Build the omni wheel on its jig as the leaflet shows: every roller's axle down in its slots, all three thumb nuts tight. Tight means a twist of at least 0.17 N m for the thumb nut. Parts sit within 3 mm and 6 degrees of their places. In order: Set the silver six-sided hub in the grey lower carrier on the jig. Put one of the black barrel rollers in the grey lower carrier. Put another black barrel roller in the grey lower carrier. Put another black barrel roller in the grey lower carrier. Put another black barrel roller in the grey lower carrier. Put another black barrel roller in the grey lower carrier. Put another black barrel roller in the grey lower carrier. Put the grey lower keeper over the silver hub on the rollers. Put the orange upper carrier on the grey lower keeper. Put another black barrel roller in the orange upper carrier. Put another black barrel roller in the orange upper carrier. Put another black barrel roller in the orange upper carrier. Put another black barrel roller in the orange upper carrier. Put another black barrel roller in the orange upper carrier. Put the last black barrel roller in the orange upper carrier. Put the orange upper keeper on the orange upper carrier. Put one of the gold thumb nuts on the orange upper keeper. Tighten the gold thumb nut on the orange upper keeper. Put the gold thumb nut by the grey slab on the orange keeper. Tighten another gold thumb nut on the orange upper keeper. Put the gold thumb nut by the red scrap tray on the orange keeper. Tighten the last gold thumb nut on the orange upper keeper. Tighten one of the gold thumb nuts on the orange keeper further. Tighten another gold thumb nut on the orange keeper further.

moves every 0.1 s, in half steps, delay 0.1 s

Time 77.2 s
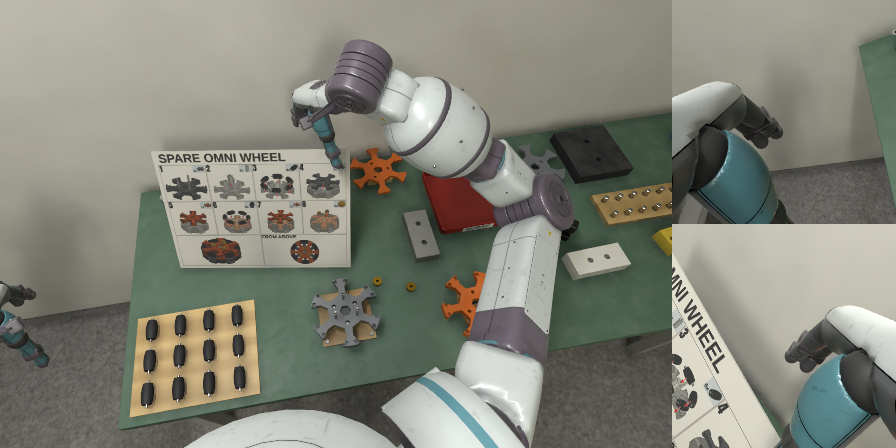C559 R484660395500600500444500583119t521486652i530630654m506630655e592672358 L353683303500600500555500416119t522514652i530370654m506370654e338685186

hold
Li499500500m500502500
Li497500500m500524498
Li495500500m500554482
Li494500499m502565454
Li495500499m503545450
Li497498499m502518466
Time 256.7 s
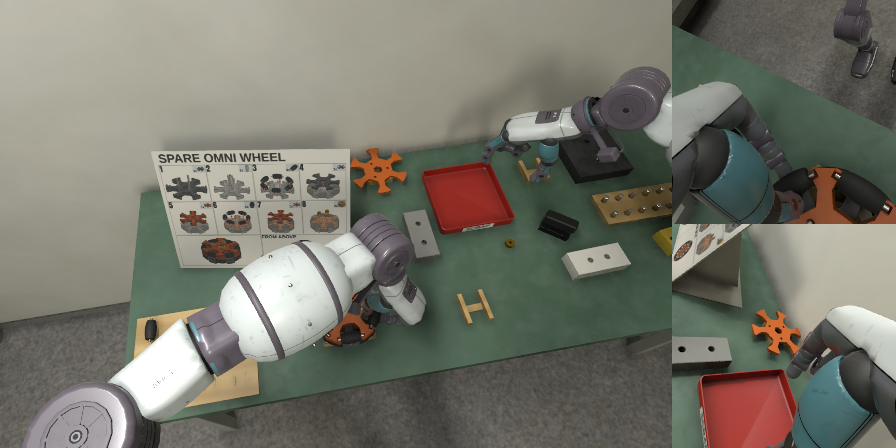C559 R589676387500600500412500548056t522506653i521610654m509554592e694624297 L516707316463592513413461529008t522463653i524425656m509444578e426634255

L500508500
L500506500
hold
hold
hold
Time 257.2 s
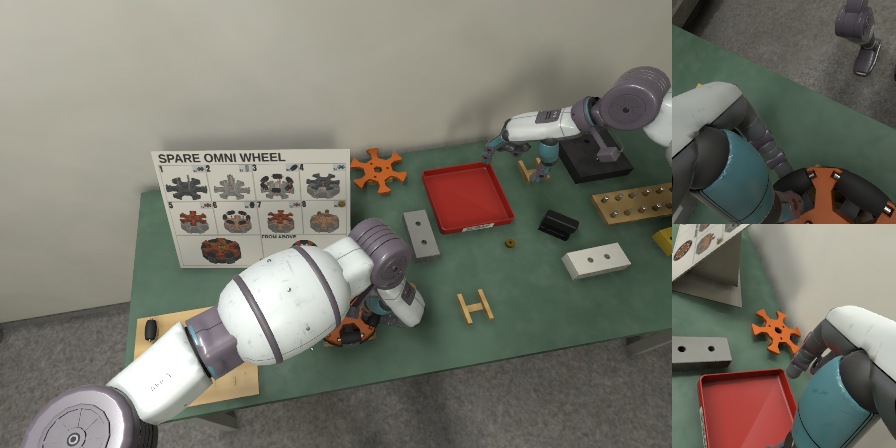C559 R589676387500600500412500548056t522506653i521610654m509554592e694624297 L516709316464592514412461529008t522463653i524425656m509444578e426634254

Lt501491497i501509497
L500498500t500497499i500503499
Lt500501500i500499500
hold
Lt500501500i500499500
hold
Lt501503500i500497500
Lt500504500i499494499m500501503
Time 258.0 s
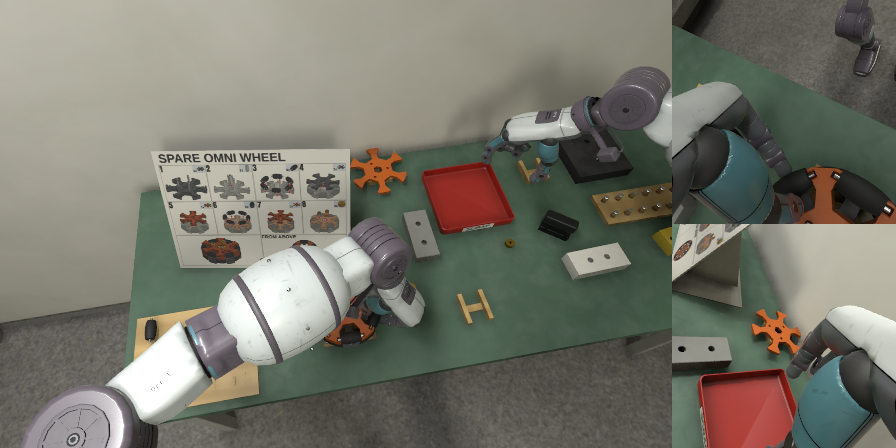C559 R589676387500600500412500548056t522506653i521610654m509554592e694624297 L516708316464592514412461529011t522465653i524423656m509444578e426634254

Lt500503500m500500505
L501496498t499500500m500503507
L507476497t500498500i500499500m500501508
L506454494501498498500t500501500i500498500m500499505e497476493
L473438495501492494500t500503500i500497500m500499505e477474469
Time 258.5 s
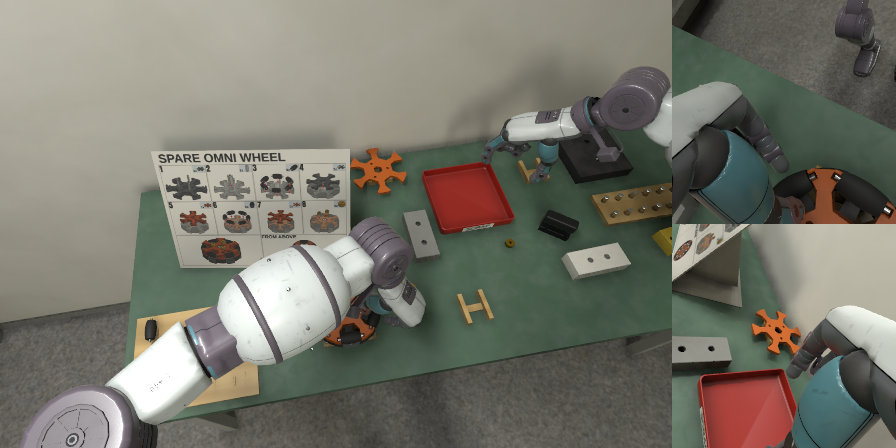C559 R589677387500600500412500548056t522506653i521610654m509554592e694624297 L517707316464592514412461529015t522468653i523417655m509447586e426634254

L431438497500488488500e451484439
L393460497500486486500m500500503e436504418
L372484498500486488500m500500502e431514406
L362498499499488490500e439518408
L365502498499488490500e447518411
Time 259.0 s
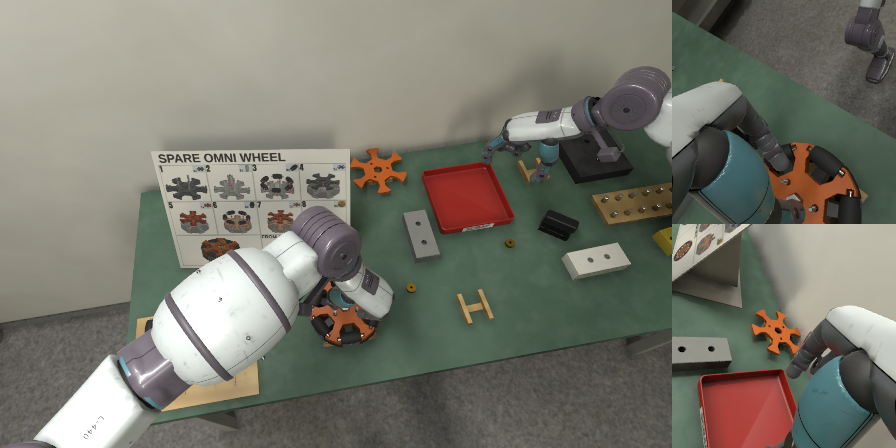C559 R589676387500600500412500548056t522506653i521610654m509554592e694624297 L494695315472595511406470519020t521470653i523414655m509446592e410632233

L366500499499488490500e456520419
L365498498499488490500e463516423
L365500498499488490500e469516429
L363498500498488492500e477510441
L365502498498488492500e482512449
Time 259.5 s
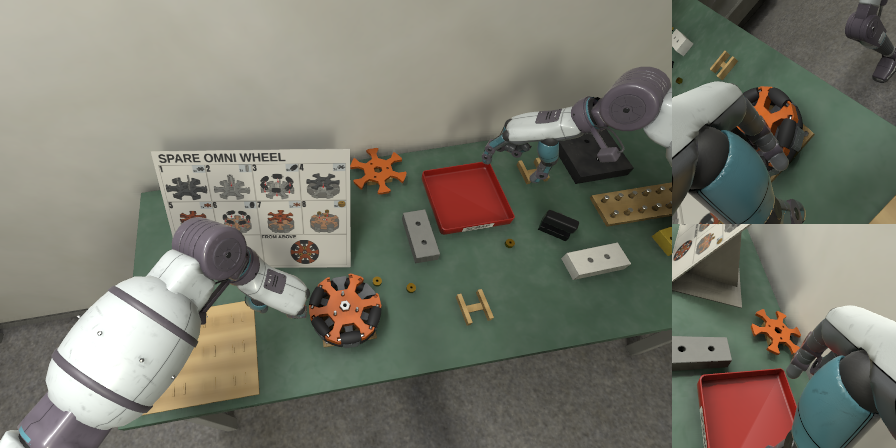C559 R589676387500600500412500548056t522506653i521610654m509554592e694624297 L462695314481598508403480510020t521470653i523414655m509446592e402636216

L366500499498486492500e486510458
L366504497498486492500e488514469
L365498498498488492500e492508474
L366498499498488492500e497502486
L366500499497486493500
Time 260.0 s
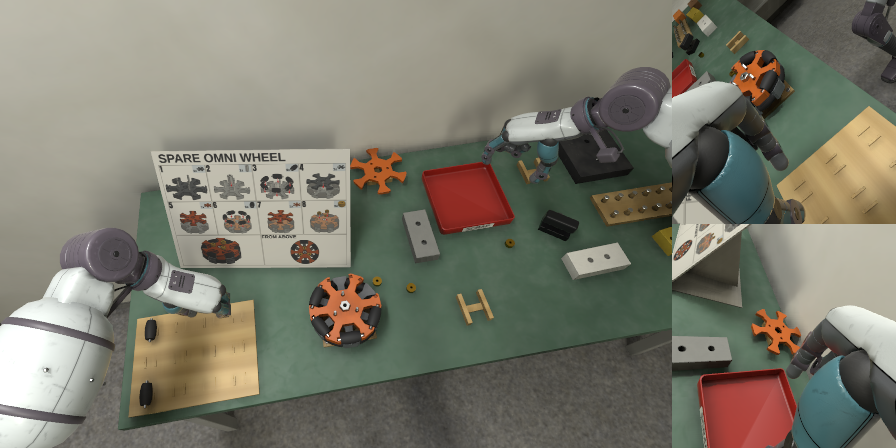C559 R589676387500600500412500548056t522506653i521610654m509554592e694624297 L423695314490599505400490497020t521470653i523414655m509446592e398640205

L366508499497486493500
L372518501497488493500e505510522
L396548501497488493500e506516528
L423570502496490495500e509528527
L458568502497492498500e507528523
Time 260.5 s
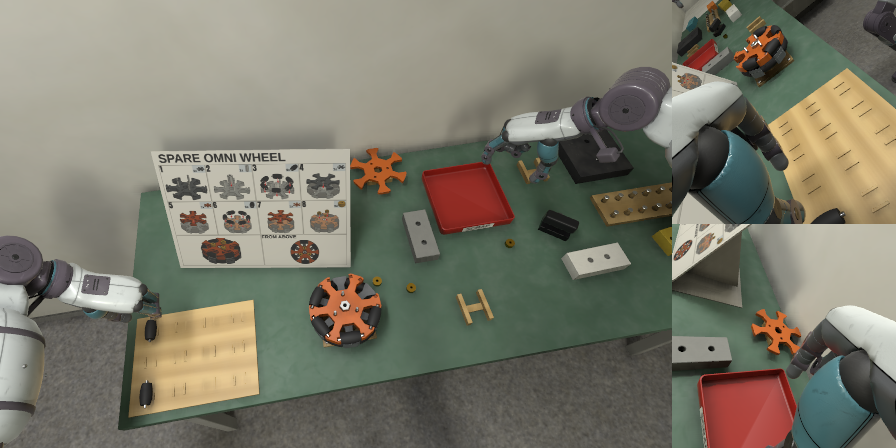C559 R589677387500600500412500548056t522506653i521610654m509554592e694625297 L393699313498600502401498487020t521470653i523414655m509446592e399643208

L482554503498494499500e504520512
L496528502
hold
hold
hold
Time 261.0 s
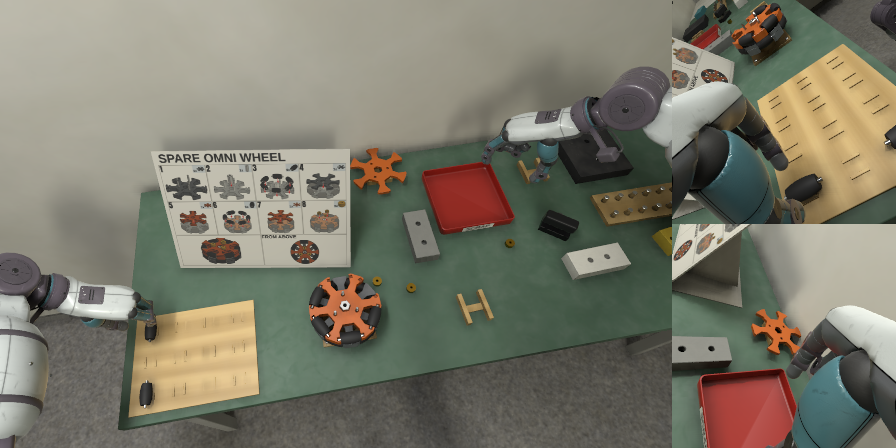C559 R589677387500600500412500548056t522506653i521610654m509554592e694624297 L387711313501600500402501482020t521470653i523414655m509446593e400647211

L510522504499502502500
L515544507499504502500t500498500i500502500
L513554506t500495500i500505500
L505544503t500495500i500505500
L500526500t500495500i500505500
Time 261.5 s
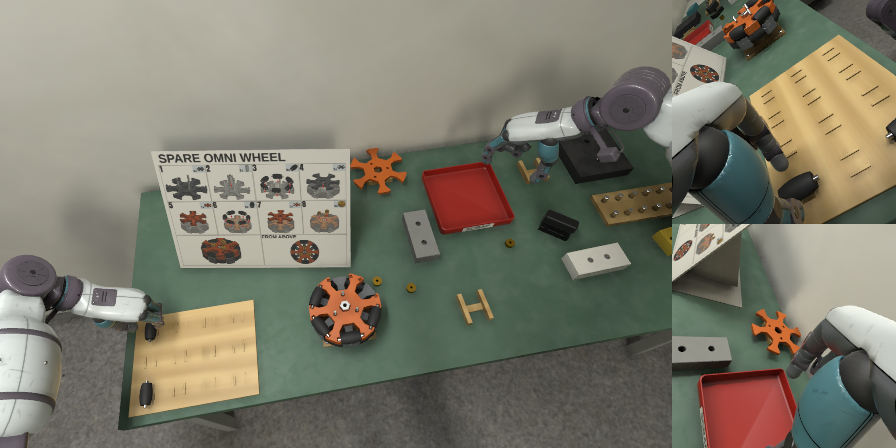C559 R589677387500600500412500548056t522506653i521610654m509554592e694624297 L389718314499600499401499484017t522468653i523416655m509446593e400651212

Lt500496500i501505500
Lt500496500i501505500
Lt500496500i501505500
Lt500499500i500502500
Lt500495498i500505498m500500499
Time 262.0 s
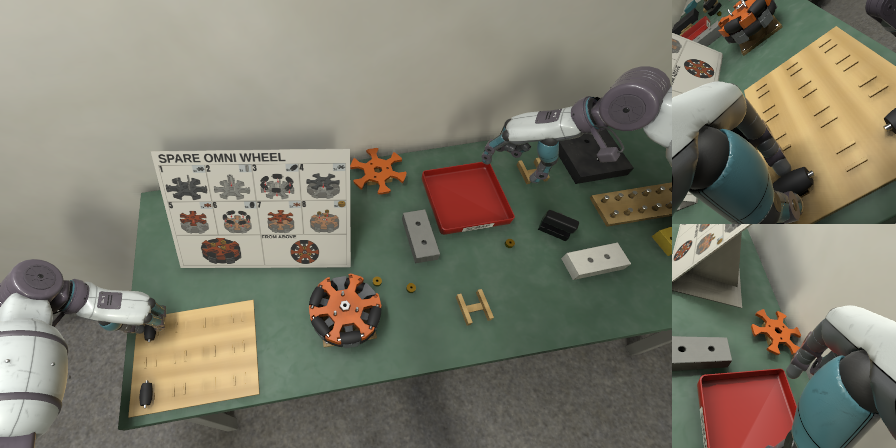C559 R589676387500600500412500548056t522506653i521610654m509554592e694624297 L389721314499600500401499484008t522463654i524422655m509446593e401652213

Lt501491497i501509497m500500496
Lt501488497i502511497
Lm500500496
Li502511497m500500496
L500496500m500500496
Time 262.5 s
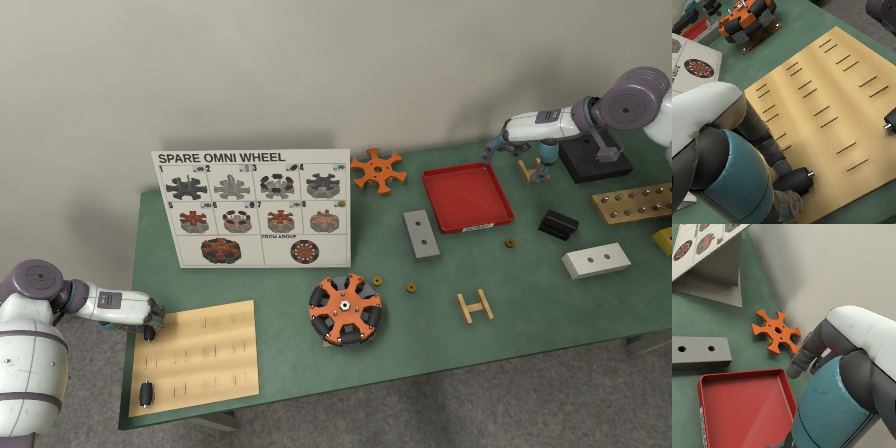C559 R589676387500600500412500548056t522506653i521610654m509554592e694624297 L389721314499600500401499484006t521462653i524424655m509446588e401652213

L502476501m500500496
L506448501499498502500e496472495
L511414502496496502500m500500496e496458495
L520392503496494502500e495454492
L547394508493492503500e497456489
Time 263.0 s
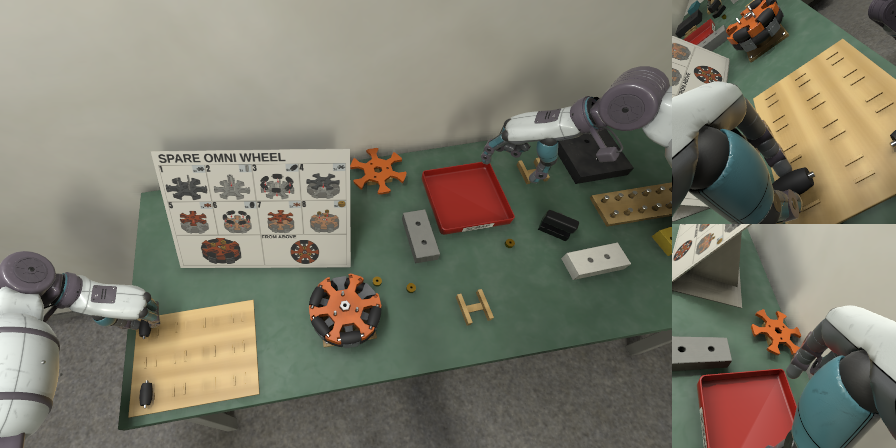C559 R589676387500600500412500548056t522506653i521610654m509554592e694624297 L391708314498600498402498482006t521462653i524424655m509446581e400645211

L579412513491490504500m500499498e499462494
L608448520491488504500e499476497
L625482523490488505500e502486504
L632500523490486505500e504490512
L633500524491486504500e508488521
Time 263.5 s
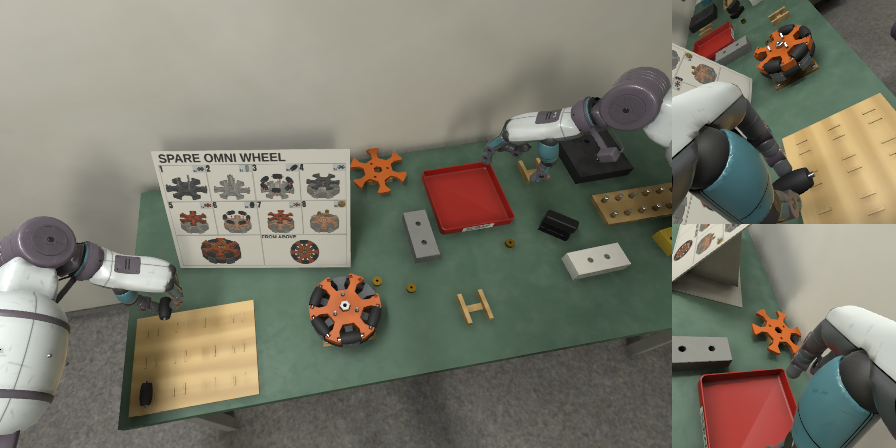C559 R589677387500600500412500548056t522506653i521610654m509554592e694624297 L412692318494599491404492474007t521462653i524424655m509445579e400639210

L633502524492488505500e511488528
L635500525492488505500e515488537
L634502522491486506500e519484545
L633502524491486506500e524482552
L635500525492488505500e528482557
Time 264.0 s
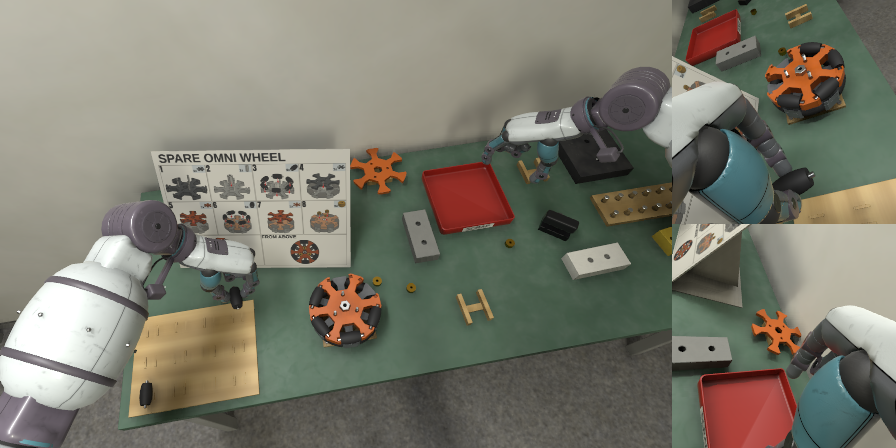C559 R589677387500600500412500548056t522506653i521610654m509554592e694624297 L447693323489598481409483463007t521462653i524424655m509445579e403635219

L634506522491488506500e534486566
L633500524493488507500e541476570
L633500524493488507500e548474574
L634504522493486507500e553482578
L631508525493486507500e561478580
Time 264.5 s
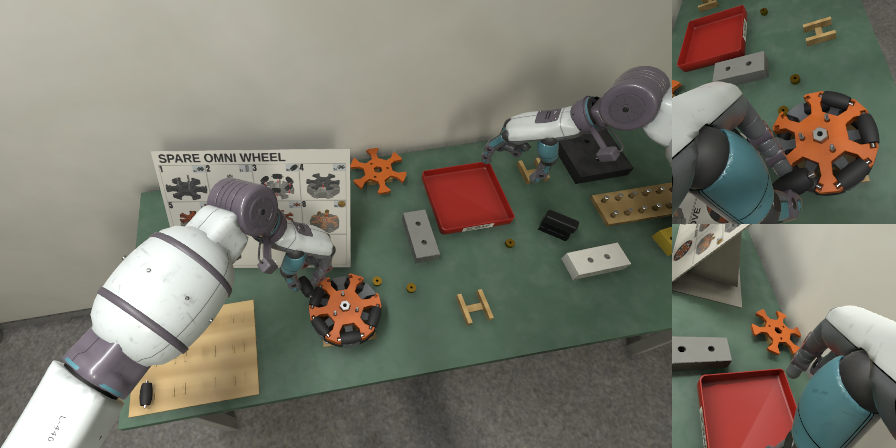C559 R589676387500600500412500548056t522506653i521610654m509554592e694624297 L486692330484594471416472454007t521462653i524424655m509445579e417627242

L618522522492488509500t503489497i501511497m500499499e561486573
L599536519493488507500e558496566
L565548509494490506500e542506547
L532542506497494505500
L511526502
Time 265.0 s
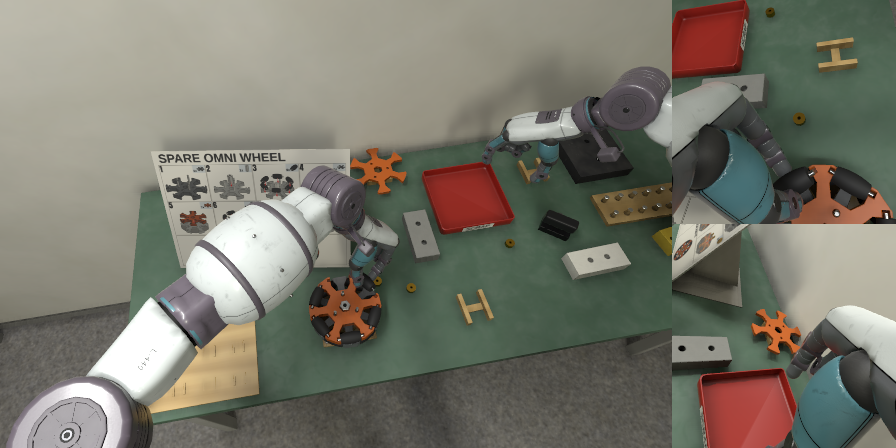C559 R589677387500600500412500548056t522506653i521610654m509554592e694624297 L511699334480591463423462448007t523462653i524424655m509444578e429626256

hold
hold
hold
hold
L497504501501498498500
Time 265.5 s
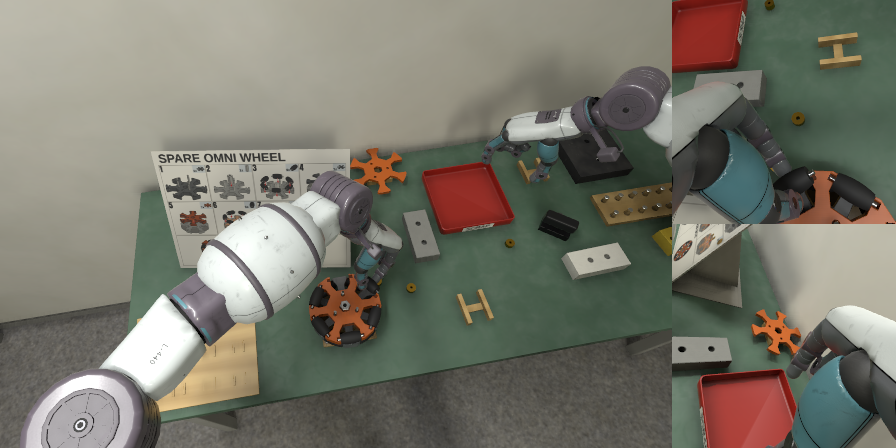C559 R589676387500600500412500548056t522506653i521610654m509554592e694624297 L512702334480590462424461448007t523462653i524424655m509444578e430627257

L496506502
L493508503
L494508501500498500500
L497508501
L500508500
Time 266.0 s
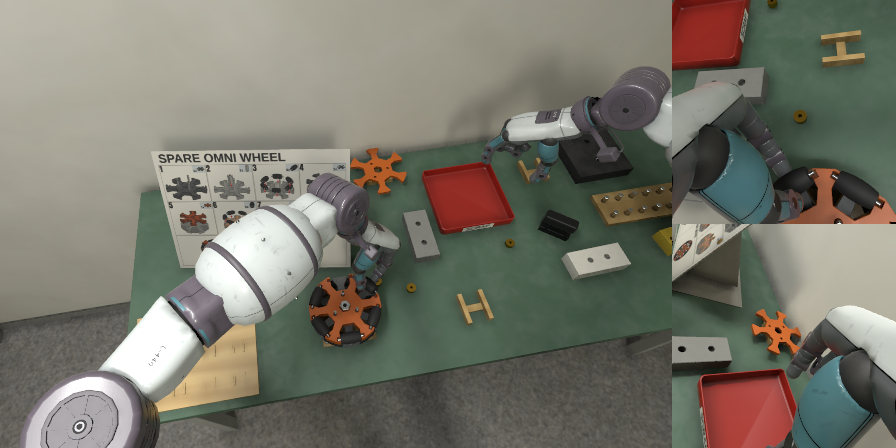C559 R589676387500600500412500548056t522506653i521610654m509554592e694624297 L511704334481591462424462446007t523462653i524424655m509444578e429628257

L500508500t501489497
L500510500
L499508502
L499506502
L499504502
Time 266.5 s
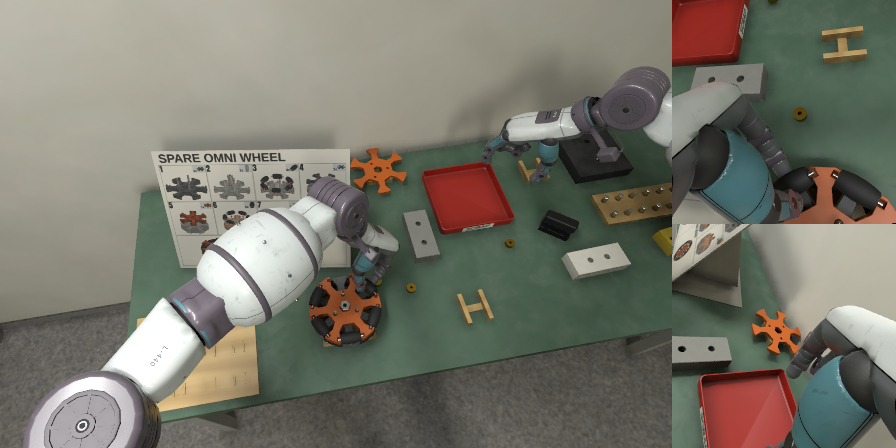C559 R589676387500600500412500548056t522506653i521610654m509554592e694624297 L511706334481591462425462446007t522462653i524424655m509444578e429629257

L500502500503500502500
L501502498510500506500
L502502497514500511500
L503502495517500515500e500466496
L505502496516500512500
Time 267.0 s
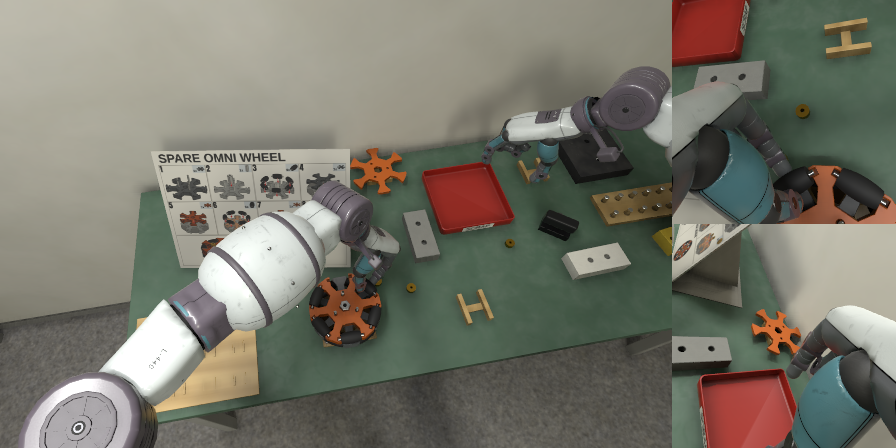C559 R589676387500600500412500548056t522506653i521610654m509554592e694624297 L511707334477592468426462444007t522462653i524424655m509444578e429627256

L504504498509500508500
L501506498
L500508500502500501500
L500508500
hold
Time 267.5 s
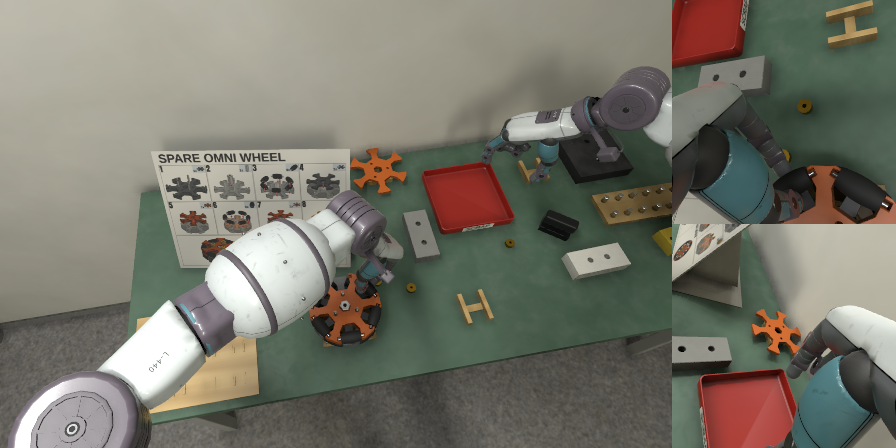C559 R589676387500600500412500548056t522506653i521610654m509554592e694624297 L512708334471592474429462441007t522462653i524424655m509444578e429624256

hold
Lt500495499i501506499
L500500500t501500500i500501500
Lt500501500i500499500
hold
Lt500501500i500499500
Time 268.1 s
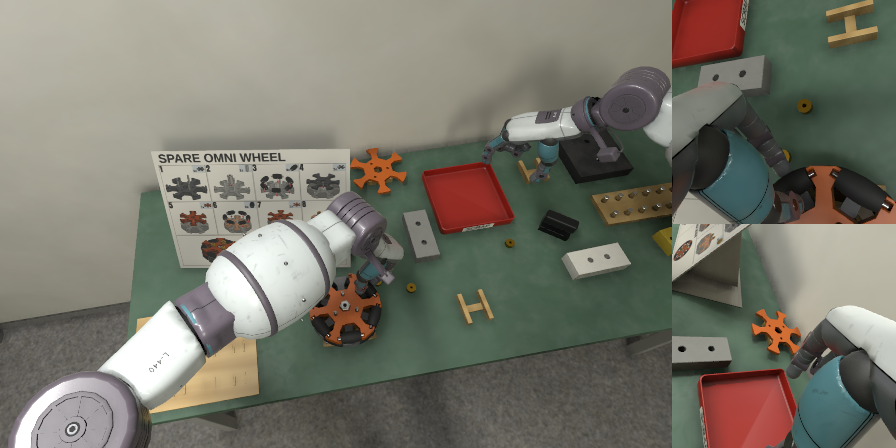C559 R589676387500600500412500548056t522506653i521610654m509554592e694624297 L512709334471592475429462441010t522464653i524423655m509444578e429624256

Li500499500
Lt500503500i499496500
hold
Lm500500502
hold
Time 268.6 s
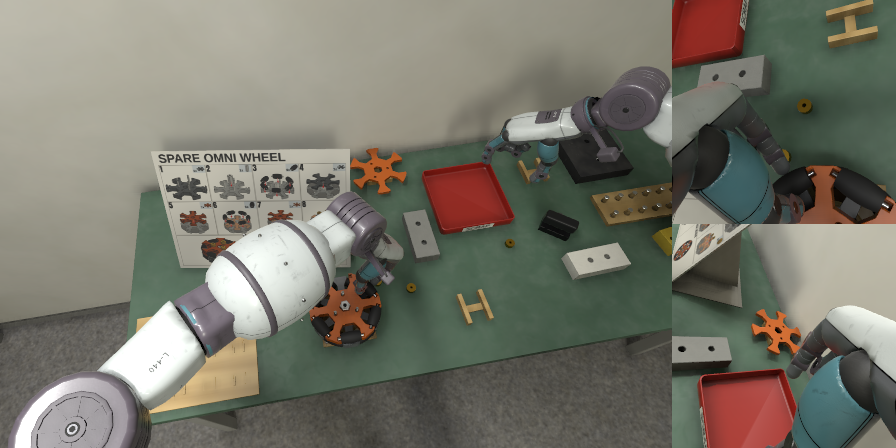C559 R589676387500600500412500548056t522506653i521610654m509554592e694624297 L512709334471592475429462441014t522466653i523419655m509444578e429624256

Lt500501500m500501502
hold
hold
L504476505
L503450507499502497500t500503500i500499500
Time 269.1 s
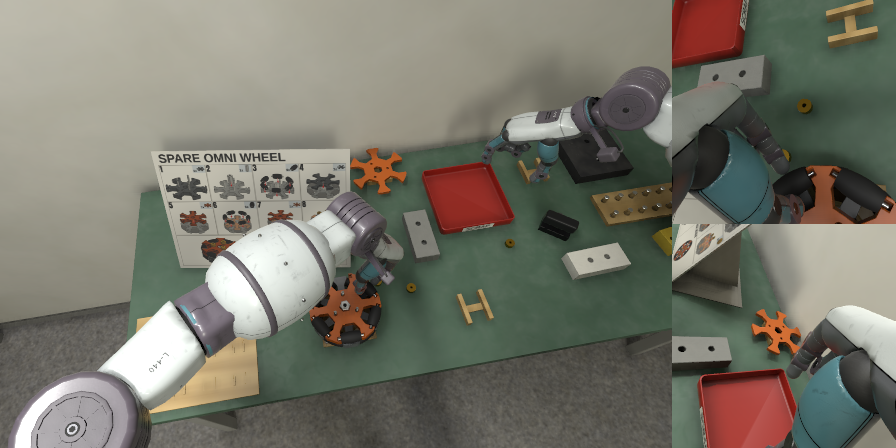C559 R589676387500600500412500548056t522506653i521610654m509554592e694624297 L512709334471592475429462441014t522466653i523418655m509445580e429624256

L475434491501508494500t500505500i500496499m500501505e475480468
L438438471502512489500t500503500m500500505e444490435
L401458455503514488500m500500504e425506411
L380484447503514488500m500500507e421520399
L373500443502512489500m500500507e422532390
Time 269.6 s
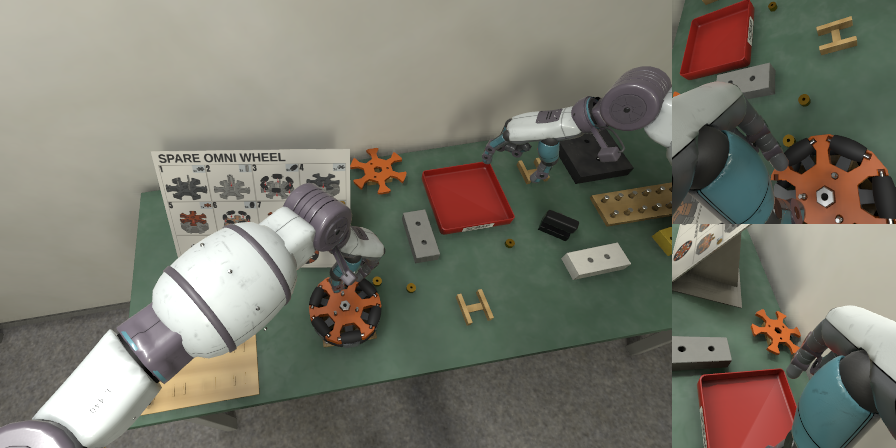C559 R589676387500600500412500548056t522506653i521610654m509554592e694624297 L498695328476595479421469447020t522470653i523414654m509445586e420621244

L374502441502512489500t499500500m500501504e430534389
L374500441503514492500m500500502e439532389
L374500441503514492500e450528394
L374502441501512491500e458528396
L373502443502512489500e467524402
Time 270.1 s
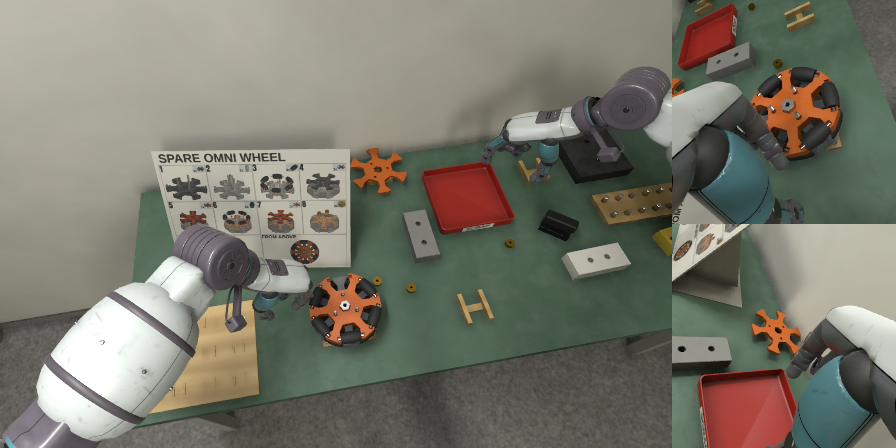C559 R589676387500600500412500548056t522506653i521610654m509554592e694624297 L465695313483598486413478456020t521470653i523414654m509446592e402629215

L373502443503514492500e472524405
Re500500500 L373502443503514492500e478522414
L373504440503514492500e485522422
L373498443504512493500e489512427
L374504438503512492500e492514436
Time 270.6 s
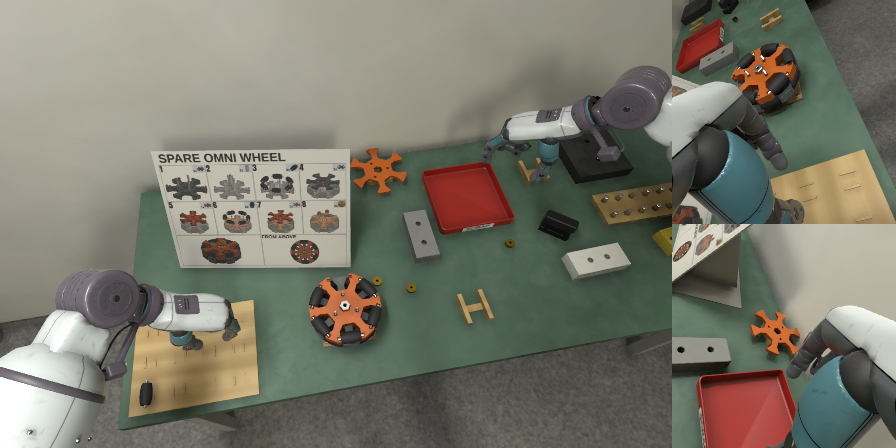C559 R589676387500600500412500548056t522506653i521610654m509554592e694624297 L432694298490599492407488466020t521470653i523414654m509446592e395636190

L374502441503514492500e495514443
L375508444504514493500e497512456
L381520445504514493500e499512464
L401548455504514493500
L427572466503512495500
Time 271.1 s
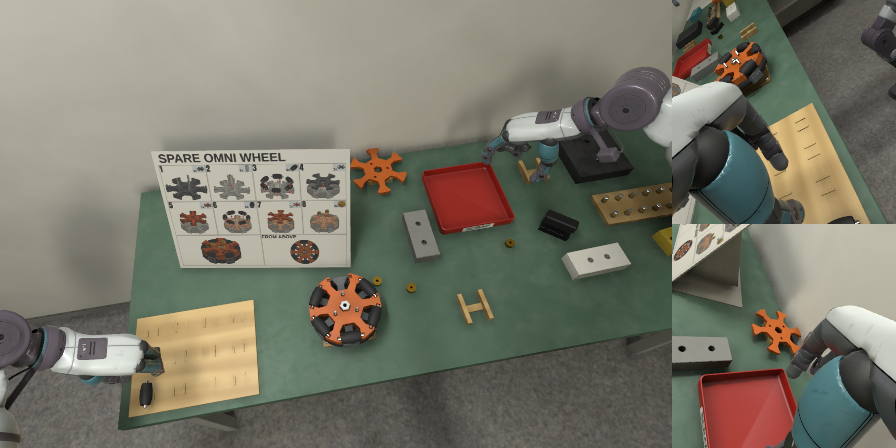C559 R589676387500600500412500548056t522506653i521610654m509554592e694624297 L400697284498600498403498477020t521470653i523414654m509446592e394639175

L458576481501508498500
L481554493500506500500
L496528500
hold
hold
